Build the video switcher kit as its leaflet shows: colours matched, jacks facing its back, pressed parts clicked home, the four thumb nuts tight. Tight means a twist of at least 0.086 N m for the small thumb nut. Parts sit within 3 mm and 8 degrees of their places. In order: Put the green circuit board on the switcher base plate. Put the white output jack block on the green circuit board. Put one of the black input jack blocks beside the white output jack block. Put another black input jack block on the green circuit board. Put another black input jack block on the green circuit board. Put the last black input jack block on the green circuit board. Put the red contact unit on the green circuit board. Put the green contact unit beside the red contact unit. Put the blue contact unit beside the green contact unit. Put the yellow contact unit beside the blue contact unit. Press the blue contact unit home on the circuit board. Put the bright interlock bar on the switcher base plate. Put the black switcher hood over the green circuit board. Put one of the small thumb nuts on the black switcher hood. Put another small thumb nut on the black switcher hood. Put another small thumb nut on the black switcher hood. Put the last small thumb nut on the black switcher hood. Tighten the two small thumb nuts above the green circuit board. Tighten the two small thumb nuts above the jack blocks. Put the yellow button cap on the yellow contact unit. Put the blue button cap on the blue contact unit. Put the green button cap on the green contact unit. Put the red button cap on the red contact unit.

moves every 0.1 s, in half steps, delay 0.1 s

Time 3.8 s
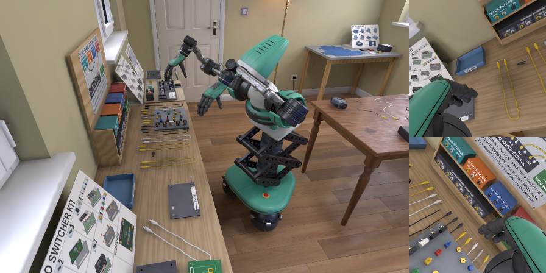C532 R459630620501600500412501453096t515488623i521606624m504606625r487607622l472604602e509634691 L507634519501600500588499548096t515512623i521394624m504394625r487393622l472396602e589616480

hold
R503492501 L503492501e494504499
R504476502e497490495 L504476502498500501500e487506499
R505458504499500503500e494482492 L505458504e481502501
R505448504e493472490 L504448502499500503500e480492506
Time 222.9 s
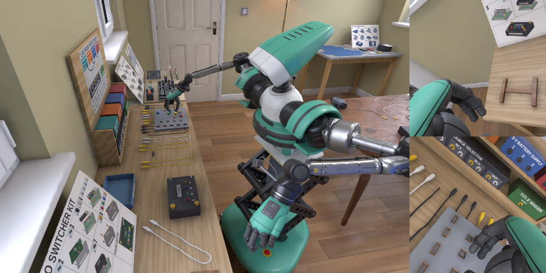C532 R453678613501600499401501484022t515528625i524565625m506565625r490541566l479539559e556606615 L534652358500600500572500569025t515473624i524433625m506433625r490460566l478461559e637598379

R502548549
R500552522
R500546507
R500528500
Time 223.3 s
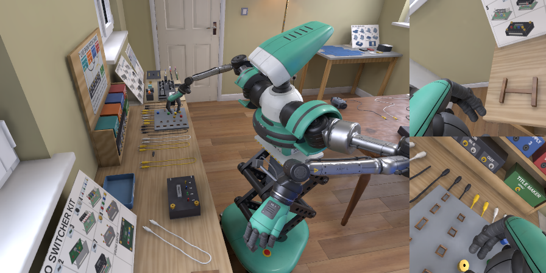C532 R453688620501600500401501484022t515528625i524565625m506565625r490541566l479539559e553609615 L534652358500600500572500569025t515473624i524433625m506433625r490460566l478461559e637598379

hold
hold
hold
R500512500
R500522500498502501500
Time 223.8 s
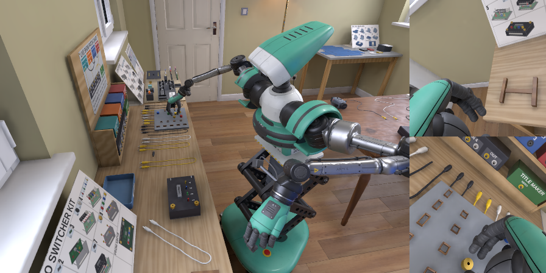C532 R453690620500600500401500484022t515528625i524565625m506565625r490541566l479539559e552609615 L534652358500600500572500569025t515473624i524433625m506433625r490460566l478461559e637598379

R499526498
R499520498500500500500
hold
R500502500
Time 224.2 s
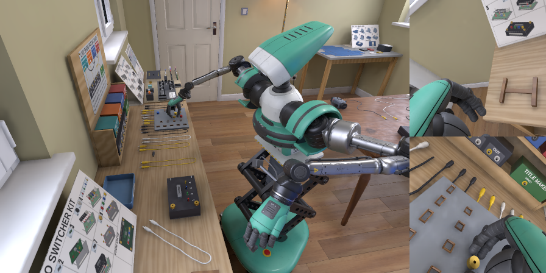C532 R453695620500600500401500484022t515528625i524565625m506565625r490541566l479539559e550610615 L534652358500600500572500569025t515473624i524433625m506433625r490460566l478461559e637598379

hold
hold
Rt500507499i500495500m500496500
hold
Ri500495500m500496501
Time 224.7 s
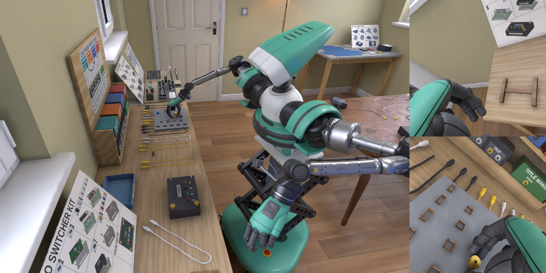C532 R453695620500600500401500485015t515532624i524562626m506562625r490541566l479539559e550610615 L534652358500600500572500569025t515473624i524433625m506433625r490460566l478461559e637598379

Rt500504500i500494500m500496500
Rt500499500i500494500m500495500
Rt500500499i500499499m500499499
Rt501510497i499497498m500496498r500500499l500500499
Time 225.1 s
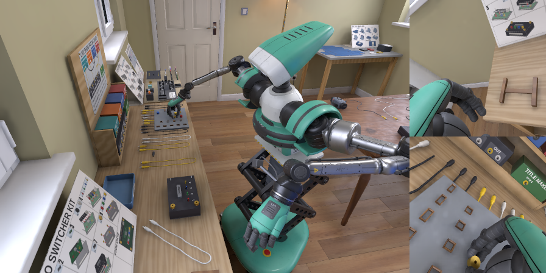C532 R453695620500600500401500485011t515532625i524557626m506559626r490541566l479539559e550610615 L534652358500600500572500569025t515473624i524433625m506433625r490460566l478461559e637598379

Rt502520493i498494497m500494496r500500497l501500497
Rt502523492i498491497m499491496
Ri498490496r500500497
R500492500t501519493i498489496m500490496r500500497l501500498
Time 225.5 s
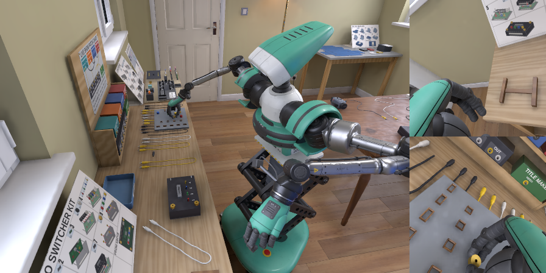C532 R453695620500600500401500485008t516536623i524559625m506560625r490540563l479539557e550610615 L534652358500600500572500569025t515473624i524433625m506433625r490460566l478461559e637598379

R500480500i498488496l500500498
R501468502i498489496r500500497l500500498
R501462502r500500497l500500498
R500470500
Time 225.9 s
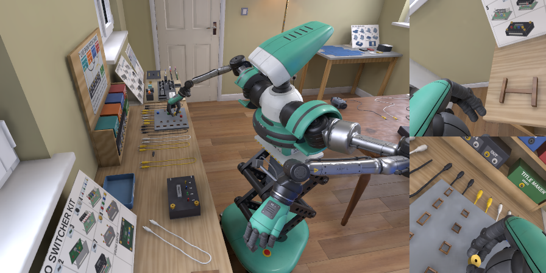C532 R453689620500600500401500485008t515536624i524558625m507560625r490540560l479539554e553609615 L534652358500600500572500569025t515473624i524433625m506433625r490460566l478461559e637598379

R500486500m499489495r500501497l500501498
hold
hold
R501474497t502519492r499501499l500501499
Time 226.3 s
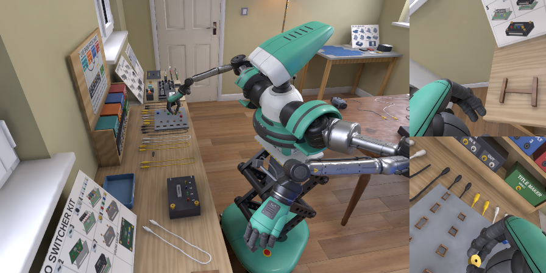C532 R453687620500600500401500485007t515536624i524558625m506560625r491541557l479540552e553608615 L534652358500600500572500569025t515473624i524433625m506433625r490460566l478461559e637598379

R500450493
R497438468
R494446439r500501499l500501499
R490468412
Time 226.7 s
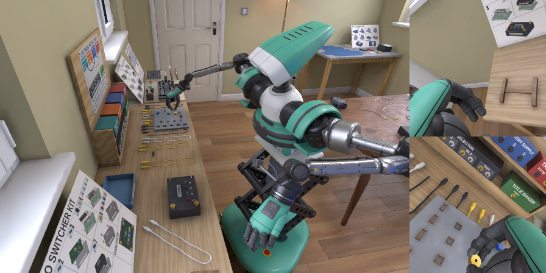C532 R452678616500600500401500485007t515536623i524558625m506560625r490542557l478541551e555606615 L534652358500600500572500569025t515473624i524433625m506433625r490460566l478461559e637598379

R490488398e492492498
R490498390
R490498390
R490500390
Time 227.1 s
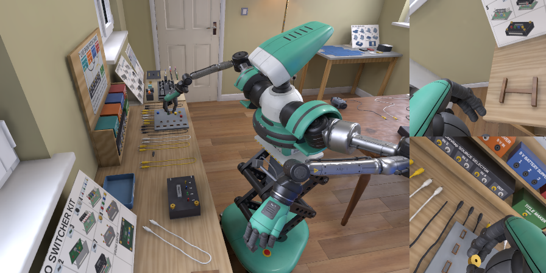C532 R450675594500600500401500485007t515536623i524558625m506560625r490542556l478542551e554603614 L534652358500600500572500569025t515473624i524433625m506433625r490460566l478461559e637598379

R490500390
R490500390
R493498391
R495498391498498501500
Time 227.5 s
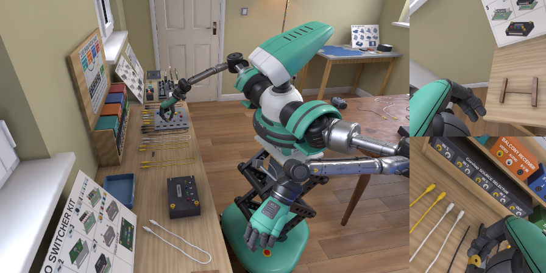C532 R448675568500600500401500485007t515536623i524558625m506560625r490542556l478542551e543606613 L534652358500600500572500569025t515473624i524433625m506433625r490460566l478461559e637598379

R497500390
R500500391
R503500391
R505500392
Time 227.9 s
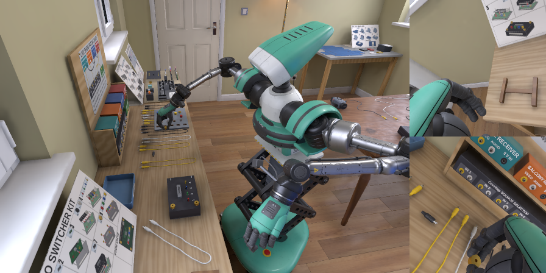C532 R447675545500600500401500484007t515536623i524558625m506560625r490542556l478542551e531612610 L534652358500600500572500569025t515473624i524433625m506433625r490460566l478461559e637598379

R507498391
R510498391
R513498392e427530451
R515500392
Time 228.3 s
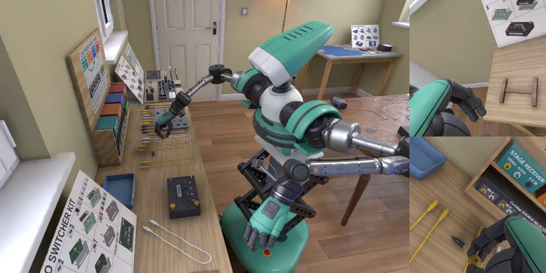C532 R449675522500600500401500484007t515536623i524558625m506560625r490542556l478542551e516620601 L534652358500600500572500569025t515473624i524433625m506433625r490460566l478461559e637598379

R515498392500500500500
R520500391
R521500393
R522500395
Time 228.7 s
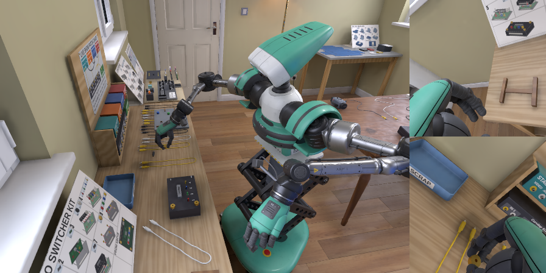C532 R453675499500600500401500484007t515536623i524558625m506560625r490542556l478542551e501626586 L534652358500600500572500569025t515473624i524433625m506433625r490460566l478461559e637598379

R524498394t503519493i497489496r500501500
R524498394e454518405
R524500394e462512402
R523500396e469510402
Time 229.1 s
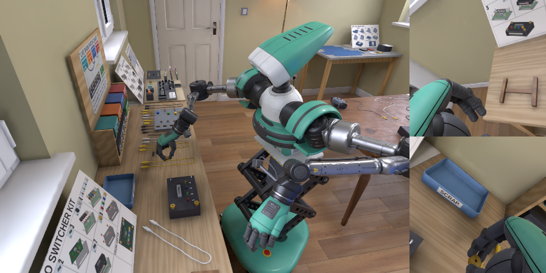C532 R458675477500600500401500484008t516536624i523558625m506559625r490543556l478542551e491630566 L534652358500600500572500569025t515473624i524433625m506433625r490460566l478461559e637598379

R522502405498500501500
R515514434
R508524465
R504520488
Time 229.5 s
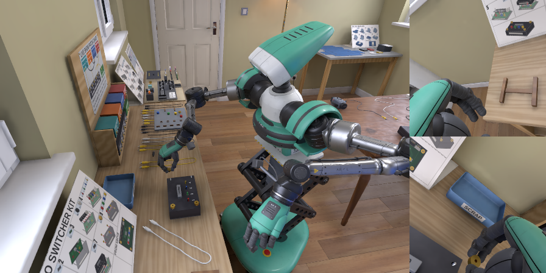C532 R461678462500600500401500484008t516536624i523558625m506559625r490543556l478542551e489633552 L534652357500600500572500569025t515473624i524433625m506433625r490460566l478461559e637598379

hold
hold
hold
R504510492
R509520484
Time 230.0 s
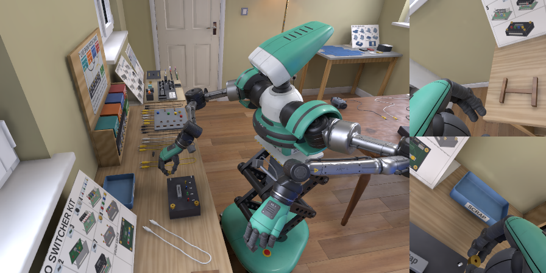C532 R461679461500600500401500484008t516536624i523558625m506559625r490543556l478542551e489634551 L534652358500600500572500569025t515473624i524433625m506433625r490460566l478461559e637598379

R506520488502500499500
R501512497t501519493m499491496
R497506502
R498506504
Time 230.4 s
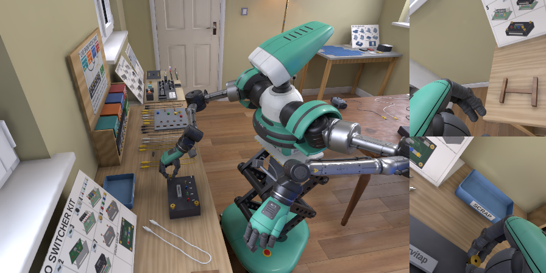C532 R462683459500600500401500484008t516536624i523558625m506559625r490543556l478542551e489636549 L534652358500600500572500569025t515473624i524433625m506433625r490460566l478461559e637598379

R499508503
R502508499
R502508499
hold
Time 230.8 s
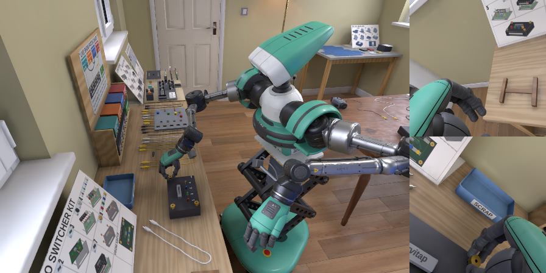C532 R462684459500600500401500484007t516536624i523558625m505559625r490543556l478542551e489636549 L534652358500600500572500569025t515473624i524433625m506433625r490460566l478461559e637598379

hold
hold
Rt500510497i499494498m500495498
Rt500499500i500499500m500499500
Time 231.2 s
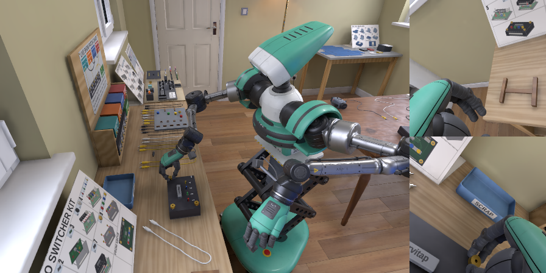C532 R462685460500600500401500484007t516536624i523558625m505559625r490543556l478542551e489636549 L534652358500600500572500569025t515473624i524433625m506433625r490460566l478461559e637598379

Ri500501500m500501500
Rt500499500i500502500m500502500
Rt500499500i500502500m500502500
Rt500498500i500503500m500503500
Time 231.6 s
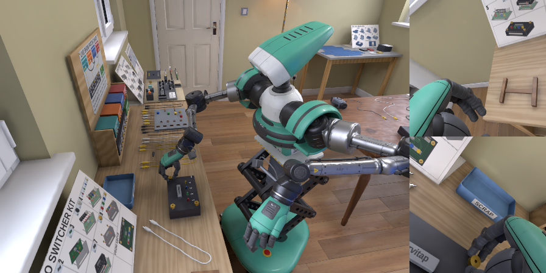C532 R462685460500600500401500484013t516533624i524561626m505562626r490543556l478542551e489636549 L534652358500600500572500569025t515473624i524433625m506433625r490460566l478461559e637598379

Rt500496500i499504500m500504500
Rt500497500
Rt500498500i500502500m500501500r500500503l500499501
Rt500499500m501500500r500497506l501498505
Rt500499500r500498504l500498504
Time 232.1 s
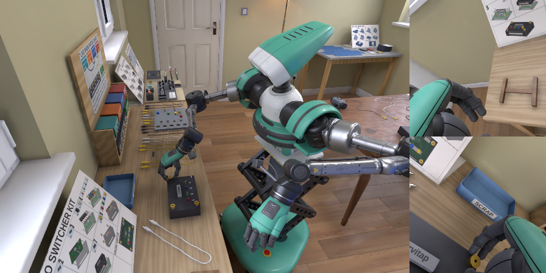C532 R462685460500600500401500484019t516530624i523565626m505565625r490543557l478541551e489636550 L534652358500600500572500569025t515473624i524433625m506433625r490460566l478461559e637598379

Rr500498506l501499506
R499486503r500499505
R499462506l501499504
R496454529500502500500l500500502e497476527
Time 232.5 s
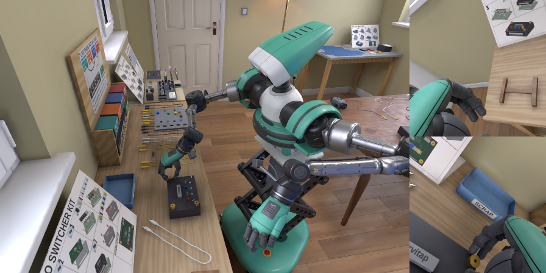C532 R462684460500600500401500484020t515530624i523565626m506565625r490540564l479539557e489636550 L534652358500600500572500569025t515473624i524433625m506433625r490460566l478461559e637598379

R491468567500508500500l500500501e504478558
R486486595499512498500e514484583
R483494606499514498500e523488593
R483498609500514500500e530486593
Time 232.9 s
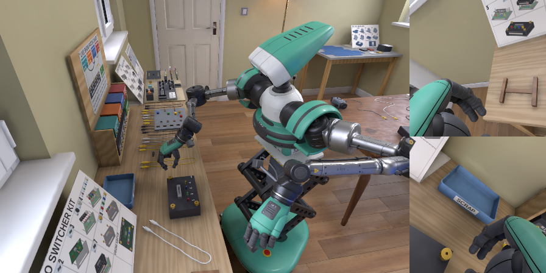C532 R460677475500600500400500490020t515529624i523565626m506565625r490540566l479539559e491631566 L534652358500600500572500569025t515473624i524433625m506433625r490460566l478461559e637598379

R483500609502514499500
R483502609502514499500
R483500609502512499500
R484500611500512500500
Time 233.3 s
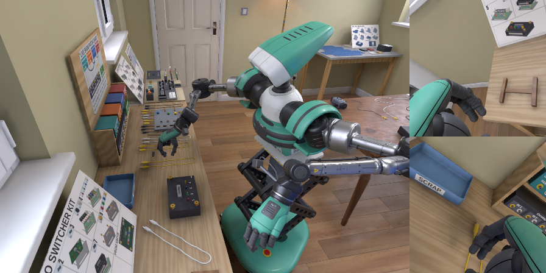C532 R457677495500600500400500499020t515529624i523565626m506565625r490540566l479539559e498629580 L534652358500600500572500569025t515473624i524433625m506433625r490460566l478461559e637598379

R486500610500514500500
R487500608502514499500
R489500610502514499500
R490500612500514500500
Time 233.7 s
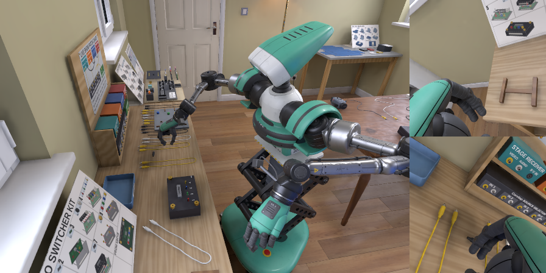C532 R454677518500600500400500509020t515529624i523565626m506565625r490540566l479539559e510624596 L534652358500600500572500569025t515473624i524433625m506433625r490460566l478461559e637598379

R491500611500512500500
R496500610500512500500
R497500609500514500500
R499500610502514499500
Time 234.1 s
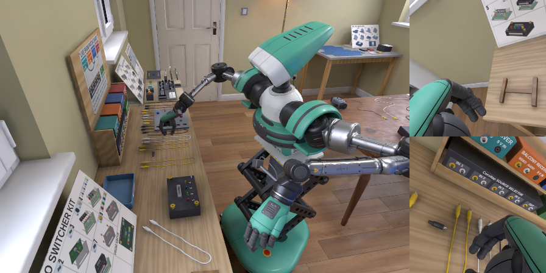C532 R452677545500600499402500520020t515529624i523565626m506565625r490540566l479539559e529613609 L534652358500600500572500569025t515473624i524433625m506433625r490460566l478461559e637598379

R500500609502514499500e566470525
R501500611500514500500
R504498611501514502500
R509500611500514500500
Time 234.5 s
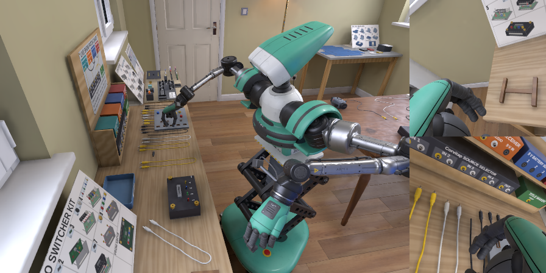C532 R452677568500600500404501529020t515529624i523565626m506565625r490540566l479539559e542607613 L534652358500600500572500569025t515473624i524433625m506433625r490460566l478461559e637598379

R509500608500512500500
R510500610500512500500
R510500610500514500500
R513500610500514500500e540490502
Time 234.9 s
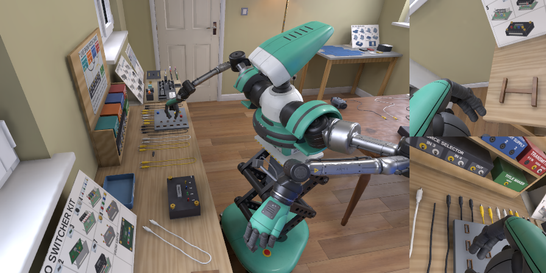C532 R454677591500600499408501538020t515529624i523565626m506565625r490540566l479539559e553601614 L534652358500600500572500569025t515473624i524433625m506433625r490460566l478461559e637598379

R515500609502514499500
R515498609503514501500
R513500610501514502500
R513502610500514500500
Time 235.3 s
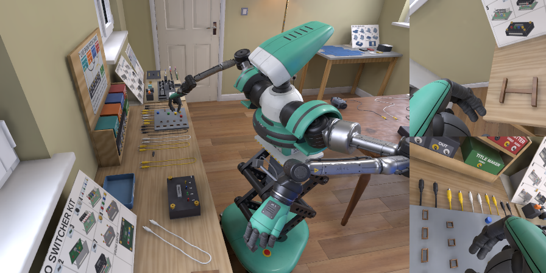C532 R457677615500600500412500547020t515529624i523565626m506565625r490540566l479539559e558599614 L534652358500600500572500569025t515473624i524433625m506433625r490460566l478461559e637598379

R513502607500512500500
R512516591500510500500
R509538562501508502500
R504552534
